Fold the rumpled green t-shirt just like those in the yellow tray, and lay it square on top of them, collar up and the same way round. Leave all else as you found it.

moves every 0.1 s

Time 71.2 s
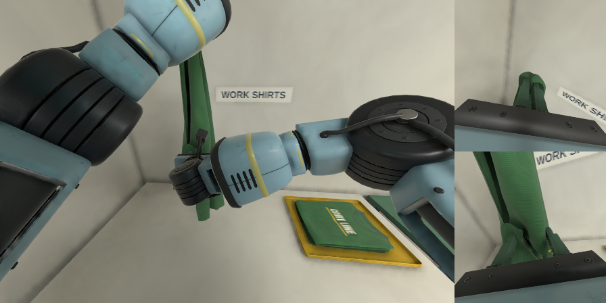C524 R474553367492517598600500508060e550518296 L469461380448509585585500552006e456507294 E503524

hold
hold
hold
hold
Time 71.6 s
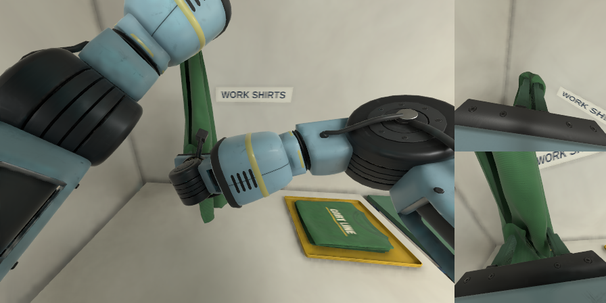C524 R474553367492517598600500508060e550518296 L469461380448509585585500552006e456507294 E503524

hold
hold
hold
hold
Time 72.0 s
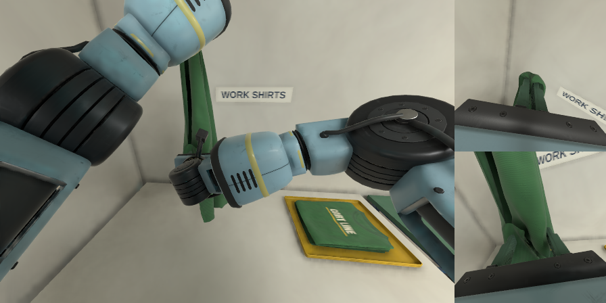C524 R474553367492517598600500508060e550518296 L469461380448509585585500552006e456507294 E503524

hold
hold
hold
hold
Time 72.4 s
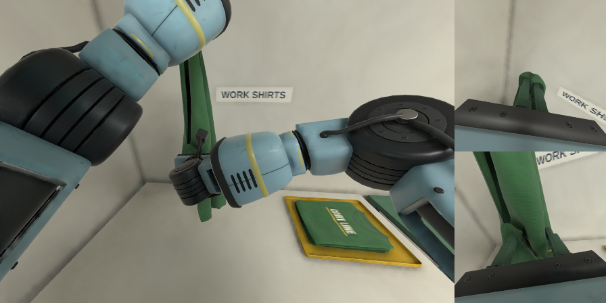C524 R474553367492517598600500508060e550518296 L469461380448509585585500552006e456507294 E503524

hold
hold
hold
hold
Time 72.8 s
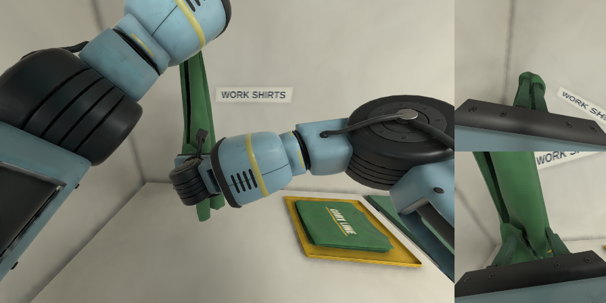C524 R474553367492517598600500508060e550518296 L469461380448509585585500552006e456507294 E503524

hold
hold
hold
hold
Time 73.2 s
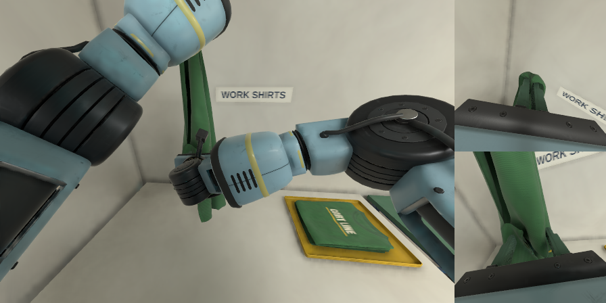C524 R474553367492517598600500508060e550518296 L469461380448509585585500552006e456507294 E503524

hold
hold
hold
hold
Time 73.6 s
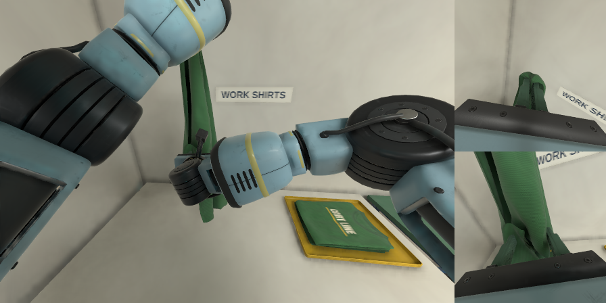C524 R474553367492517598600500508060e550518296 L469461380448509585585500552006e456507294 E503524

hold
hold
hold
hold
hold
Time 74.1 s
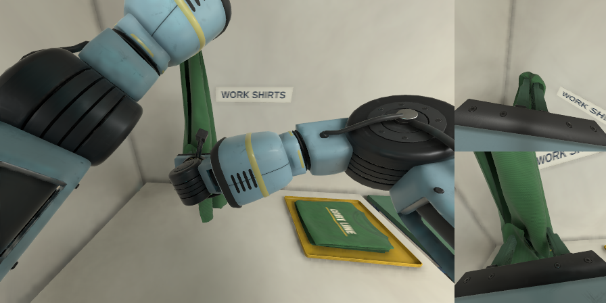C524 R474553367492517598600500508060e550518296 L469461380448509585585500552006e456507294 E503524

hold
hold
hold
hold
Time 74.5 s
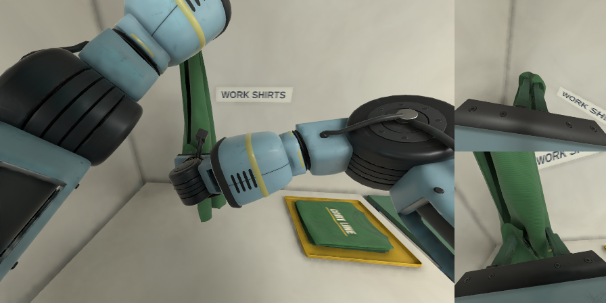C524 R474553367492517598600500508060e550518296 L469461380448509585585500552006e456507294 E503524

hold
hold
hold
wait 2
R501492499
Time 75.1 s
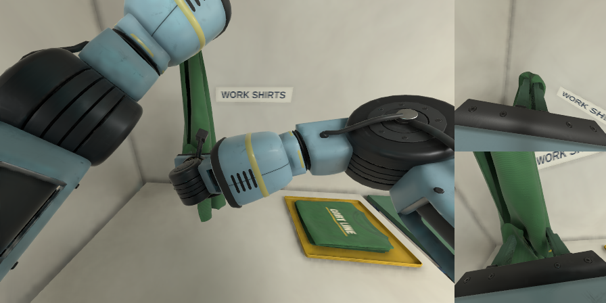C524 R474553367492517598600500508060e550518296 L469461380448509585585500552006e456507294 E503524

R502484497
R502481496
R501483496
R500490497
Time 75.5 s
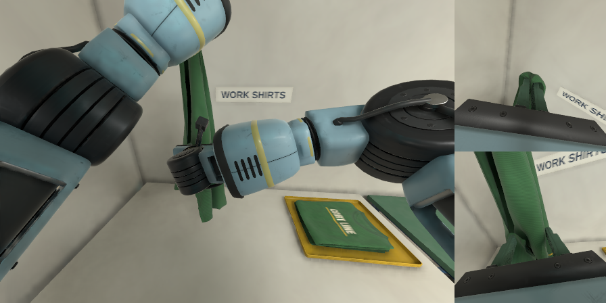C524 R475545365492517598600500508060e552514294 L469461380448509585585500552006e456507294 E503524

hold
hold
hold
hold
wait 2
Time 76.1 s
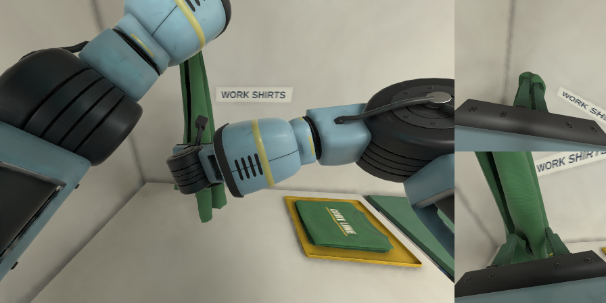C524 R475545365492517598600500508060e552513294 L469461380448509585585500552006e456507294 E503524

hold
hold
hold
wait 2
R501498504
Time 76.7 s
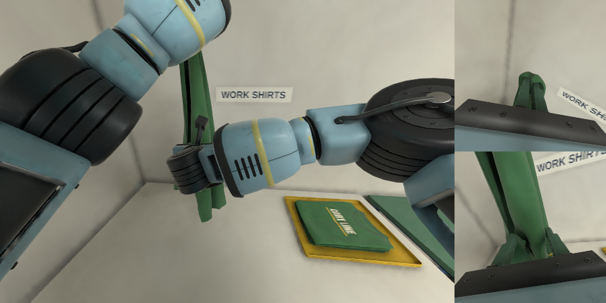C524 R475545365492517598600500509060e552513294 L469461380448509585585500552006e456507294 E503524

R501495507
R502495508
R501495508
R501497505
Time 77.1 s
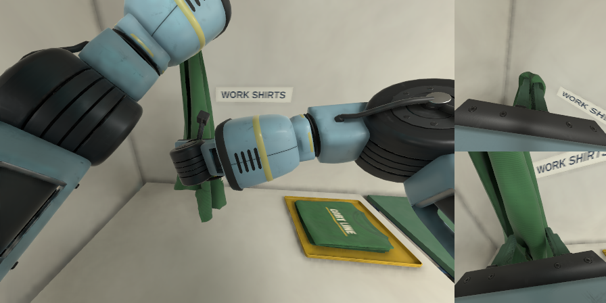C524 R475543369492517598600500508060e552513294 L469461380448509585585500552006e456507294 E503524

hold
hold
hold
R500500500500500500460
R500500500500500500460
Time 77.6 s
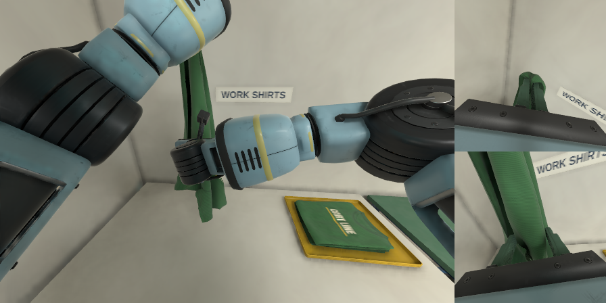C524 R476543369492517598600500509053e552513294 L469461380448509585585500552006e456507294 E503524

R500500500500500500460
R500500500500500500490
R500500500500500500490
R500500500500500500490
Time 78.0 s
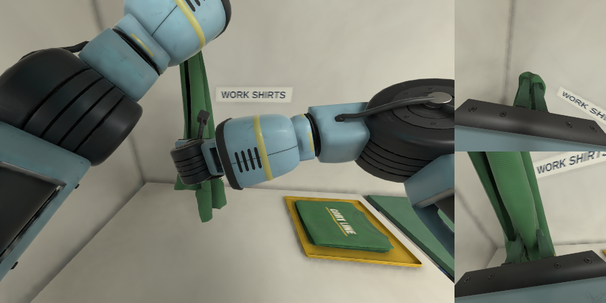C524 R476543369492517598600500509022e552513294 L469461380448509585585500552006e456507294 E503524

R500500500500500500490
R500500500500500500490
R500500500500500500490
R500500500500500500494
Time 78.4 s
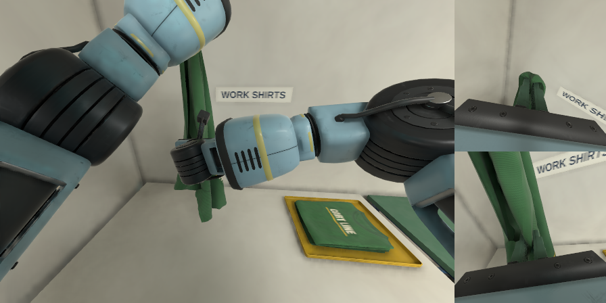C524 R476543369492517598600500509015e552513294 L469461380448509585585500552006e456507294 E503524

R500500500500500500494
R500500500500500500495
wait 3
R500500499500500500490
hold
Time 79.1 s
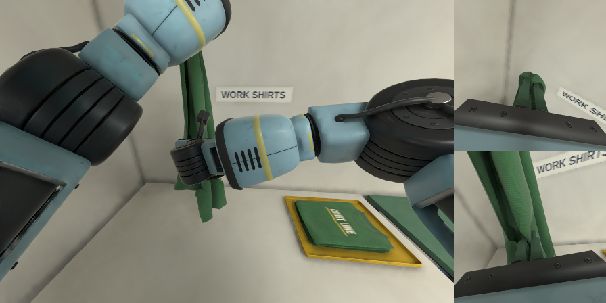C524 R476543369492517598600500508004e552513294 L469461380448509585585500552006e456507294 E503524

hold
hold
hold
R507497499 L498500500501502500500
R515495497 L495501499501504500500
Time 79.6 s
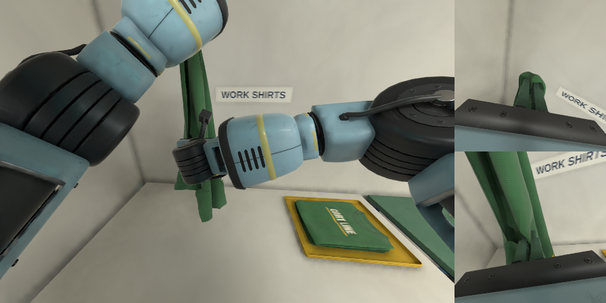C524 R478542368492517598600500508004e553513294 L468461380450508586586500550006e454508295 E503524

R521493496501499500500 L493502499500506499500
R523491496 L493502498500507500500
R526489496500498500500 L491501497500508500500
R528487496500498500500 L490502498500509500500
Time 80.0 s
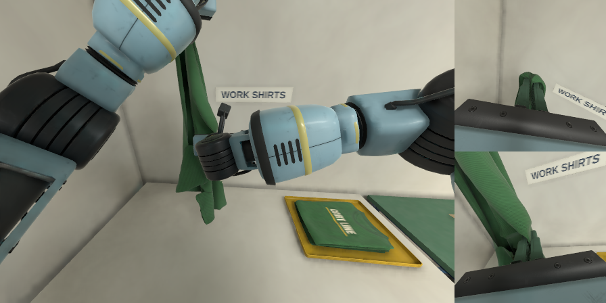C524 R489538366489516598599500511004e564509292 L464462379460508591592499540006e443512300 E503524

R530485496501498500500 L490503498500510500500
R530483496 L491504498500511500500
R530481497501499500500 L491504497500512500500
R529479497501498500500 L491505497500512500500
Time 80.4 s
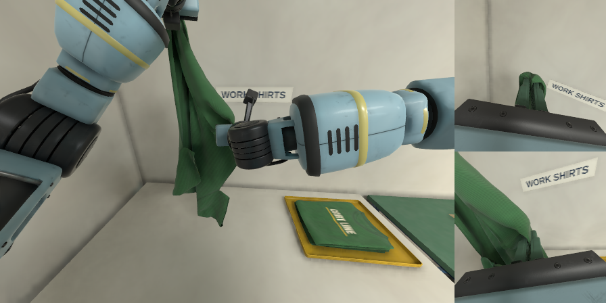C524 R502530365487514598599500513004e579506287 L460463378476508597597500524006e431518304 E503524

R528478498501498500500 L491505498500512500500
R527476498501498500500 L491505498500512500500e476511502
R525474499 L491506498499510500500
R524472500 L492507498499509500500
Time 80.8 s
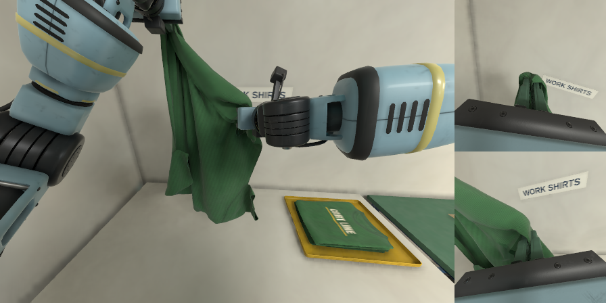C524 R514519365485513598599499515004e591503280 L457466377493509599600500507006e421524306 E503524

R523471502 L493509499498509500500
R522469503 L493508499499509500500
R521467504e512492484 L493508498499508500500
R519467505e508491485 L493509498499508500500
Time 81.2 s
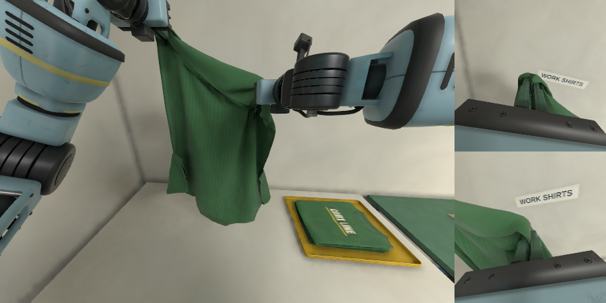C524 R523505366485513598599499515004e598501273 L453470377506511599600500494006e414529306 E503524

R517467506500500501500 L494509498499508500500
R515467507 L495509499499508500500
R514468507 L496509500499507500500
R512469506 L496509499499506500500
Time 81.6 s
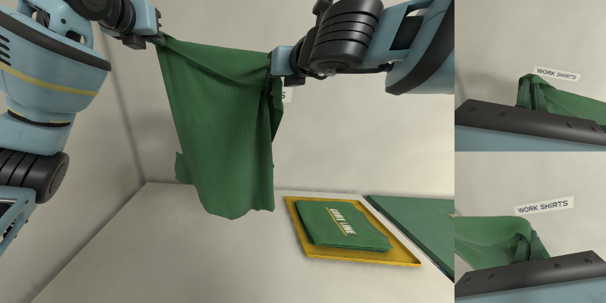C524 R530491369485514598599500515005e599498269 L451474376517512598598500483006e409534306 E503524

R509472506 L497507499499506500500
R507474506 L497506499499506500500
R506477506 L497507500499505500500
R505481505 L498505500500503500500
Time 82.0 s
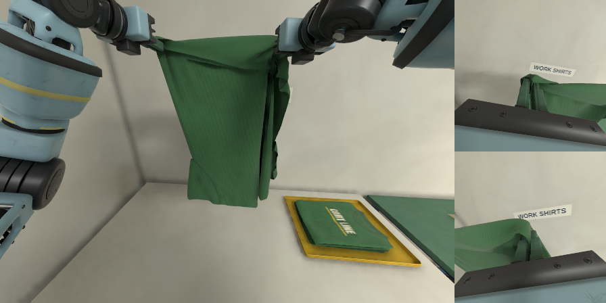C524 R533480372485514598599500515005e597496269 L450477376525514596597500475006e406538306 E503524

R503489502 L500503500500502500500
hold
hold
hold
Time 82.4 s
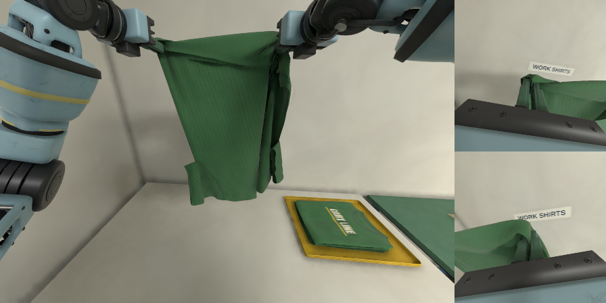C524 R533478372485513598599500515005e596495269 L450478376526514596596500473006e406539306 E503524

hold
hold
hold
hold
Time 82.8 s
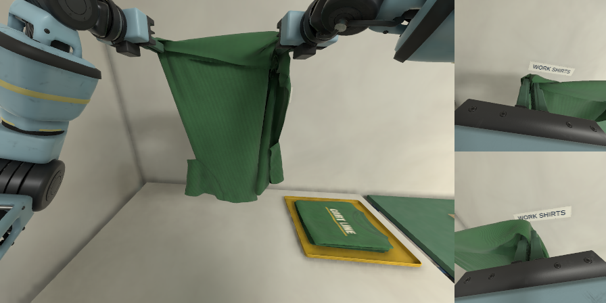C524 R533478372485514598599500515005e596495269 L450478376526514596596500474006e406539306 E503524

hold
hold
hold
hold
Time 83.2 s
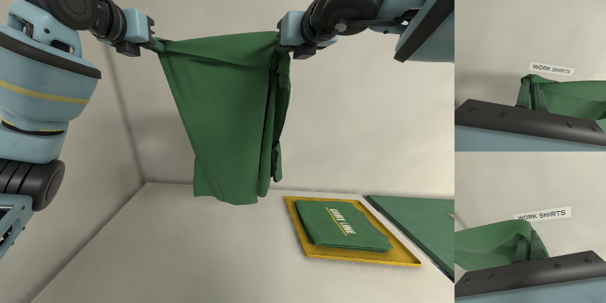C524 R533478372485514598599500515005e596495269 L450478376526514596596500474006e406538306 E503524

hold
hold
hold
hold
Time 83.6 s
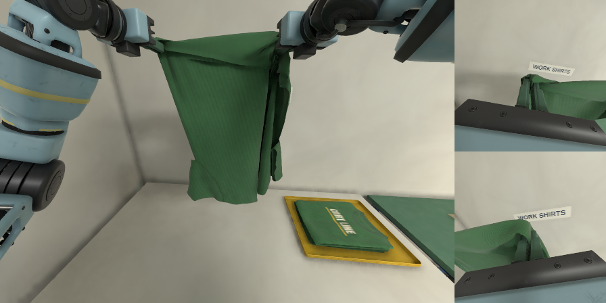C524 R533478372485514598599500515005e596495269 L450478376526514596596500474006e406538306 E503524

hold
hold
hold
hold
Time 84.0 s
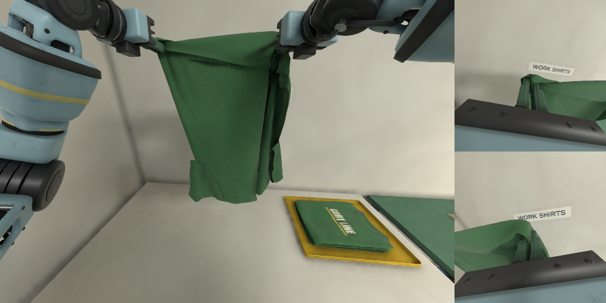C524 R533478372485514598599500515005e596495269 L450478376526514596596500474006e406538306 E503524

hold
hold
hold
hold
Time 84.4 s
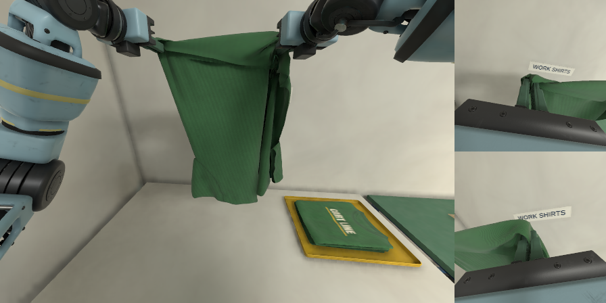C524 R533478372485514598599500515005e596495269 L450478376526514596596500474006e406538306 E503524

hold
hold
hold
hold
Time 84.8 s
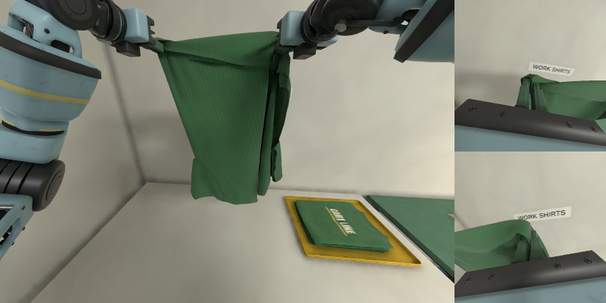C524 R533478372485514598599500515005e596495269 L450478376526514596596500474006e406538306 E503524

hold
hold
hold
hold
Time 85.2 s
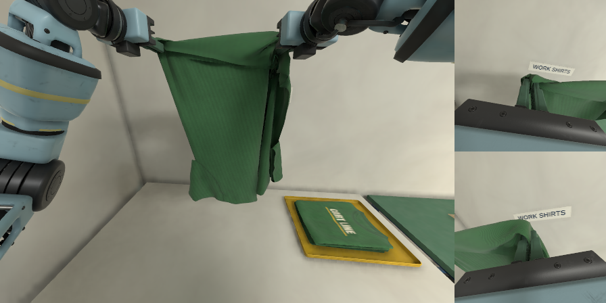C524 R533478372485514598599500515005e596495269 L450478376526514596596500474006e406538306 E503524

hold
hold
hold
hold
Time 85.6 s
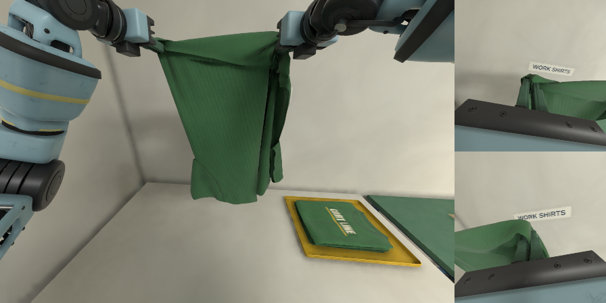C524 R533478372485514598599500515005e596495269 L450478376526514596596500474006e406538306 E503524

hold
hold
hold
hold
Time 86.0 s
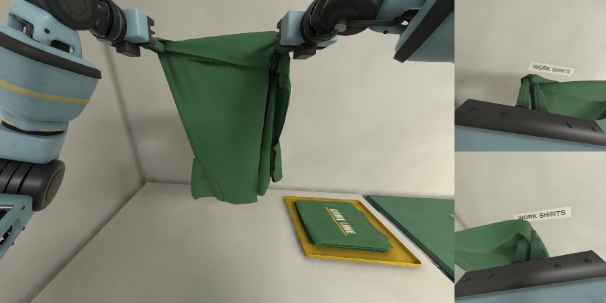C524 R533478372485514598599500515005e596495269 L450478376526514596596500474006e406538306 E503524

hold
hold
hold
hold
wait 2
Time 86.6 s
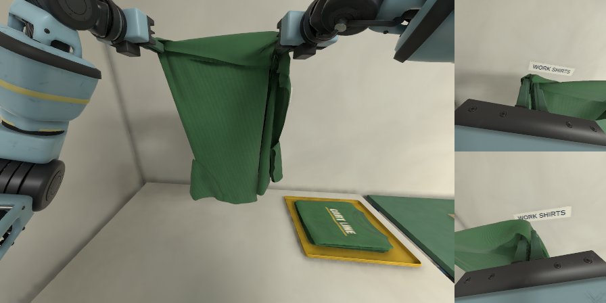C524 R533478372485514598599500515005e596495269 L450478376526514596596500474006e406538306 E503524

hold
hold
hold
hold
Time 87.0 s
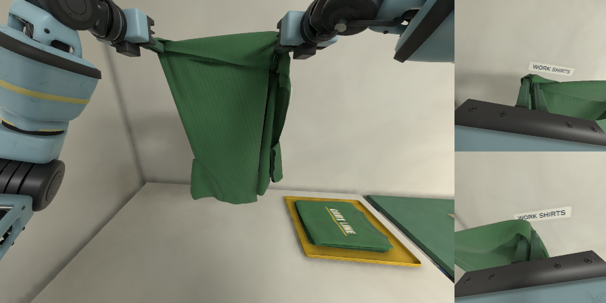C524 R533478372485514598599500515005e596495269 L450478376526514596596500474006e406538306 E503524

hold
E499504
E498524
E496555
E494588
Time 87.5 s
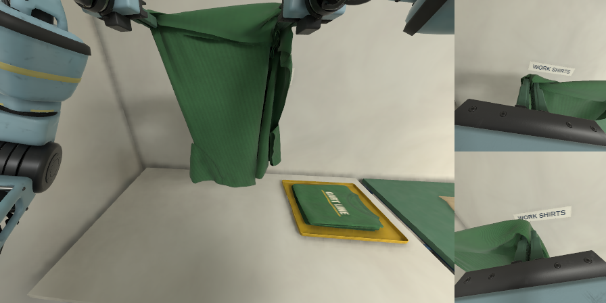C532 R532475373484514598599500516005e596492271 L449475376525514596597500475006e405535306 E502532

E492609
E491613
E492598
E495566
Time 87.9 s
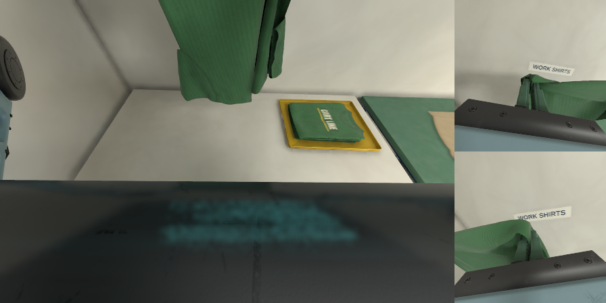C559 R526466380480514597598500520005e594483280 L443465380522514597598500478006e402526308 E500559

hold
hold
hold
hold
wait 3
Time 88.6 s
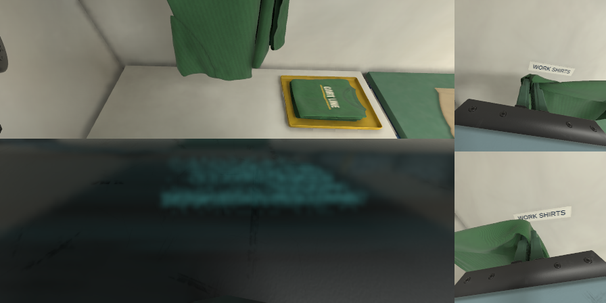C563 R526465381480514597598500520005e594482282 L443464381521514597598500479006e402525309 E500563

E507489
E519468
E531448
E534444
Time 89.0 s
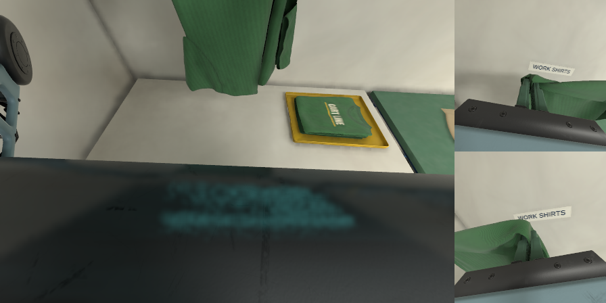C557 R535467377486514598599500514005e597484273 L452466382527514595596500472006e407527313 E504557

E525460
hold
hold
hold
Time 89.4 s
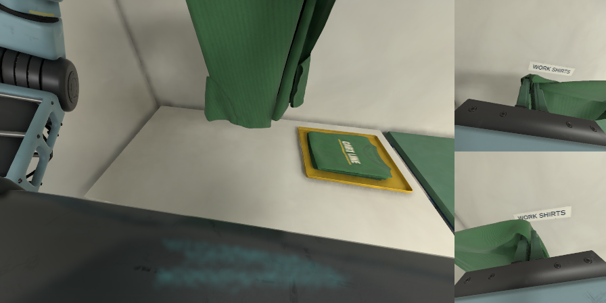C549 R547469372495514599600500505005e600486263 L465468384536514592593500464006e414529318 E509549

hold
hold
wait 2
Le504502502
Le510505504
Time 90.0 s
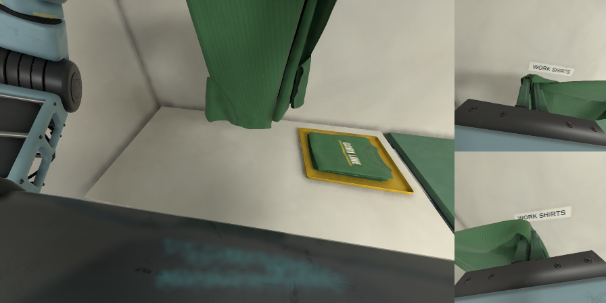C549 R548469371495514599600500505005e600486262 L465468383536514592593500464006e415529319 E509549

Le513506505
R495500499500499500500e497497499 L494501501
R485504498500498500500e493495500 L485505503499500500500e497506500
R475506497499498500500 L476506505
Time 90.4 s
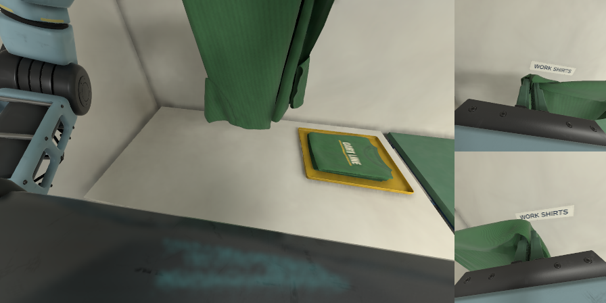C549 R543470371493514599600500507005e598485262 L461469384536514592593500464006e416532320 E509549

R472508497499497499500 L474508507499500501500
R471509497499496499500 L474509507498500501500
R471508496498496500500 L474508507
R470509495498496500500 L474510507498501500500
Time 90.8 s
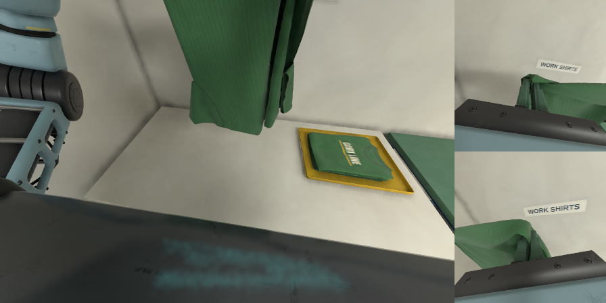C549 R530474369488517598599499512004e593484265 L450473387536517592593500464006e411535318 E509549

R469510495499496500500 L473511507
R467511495499496500500 L473511507498500501500
R468512494498496499500 L474513508
R469514494498495499500 L476514508498500501500
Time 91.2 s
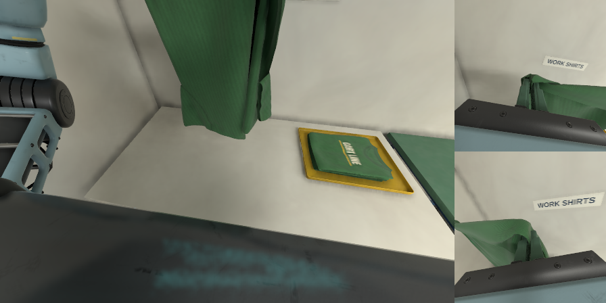C549 R516479367483519597598499518004e588483268 L438479391536520591593500463006e405539317 E509549

R469515493498495500500 L477515507498501501500
R470515492498495500500e488498504 L478515507498501501500
R470516492498494499500e489498503 L479516507498500501500
R472517492498494499500 L481517507498500501500
